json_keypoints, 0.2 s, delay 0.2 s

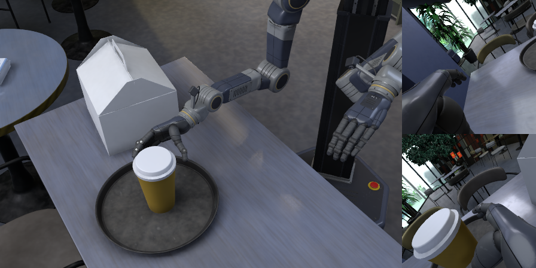R 585 -433 130, 91 23 -34, 24 -97 0, 96, tips 15 -23 117, 21 117 118, 4 117 119, -13 118 115, -28 115 94. L 517 35 258, 36 -14 -92, -86 34 -39, 96, tips 15 21 118, 21 -115 119, 4 -115 120, -13 -116 116, -28 -111 97. Camera 1340 39 1044, -66 -30 -69, -36 93 -6
{"right": {"points": [475.3, -459.6, 171.1, 570.8, -376.3, 129.9, 598.6, -488.9, 129.6], "thumb": [15.0, -23.3, 116.7], "index": [20.7, 117.3, 117.5], "middle": [3.6, 117.5, 118.5], "ring": [-13.0, 117.6, 115.4], "little": [-28.5, 114.8, 94.4]}, "left": {"points": [474.3, 52.1, 368.4, 467.5, 54.8, 235.3, 567.2, 15.7, 280.0], "thumb": [14.7, 21.1, 118.1], "index": [20.9, -114.7, 118.8], "middle": [3.9, -114.9, 120.3], "ring": [-12.7, -115.7, 116.4], "little": [-27.8, -111.2, 97.4]}}

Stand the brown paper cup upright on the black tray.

{"right": {"points": [415.3, -474.1, 206.7, 510.7, -390.5, 165.6, 538.7, -503.0, 165.4], "thumb": [15.7, -23.5, 116.8], "index": [20.8, 117.7, 117.3], "middle": [3.6, 116.8, 118.7], "little": [-28.5, 114.9, 94.6]}, "left": {"points": [474.6, 52.1, 368.3, 467.8, 54.7, 235.3, 567.5, 15.7, 280.0], "thumb": [14.7, 21.1, 118.0], "index": [20.8, -115.0, 119.2], "middle": [4.0, -114.9, 120.2], "ring": [-12.6, -114.9, 116.8], "little": [-27.6, -112.1, 96.6]}}
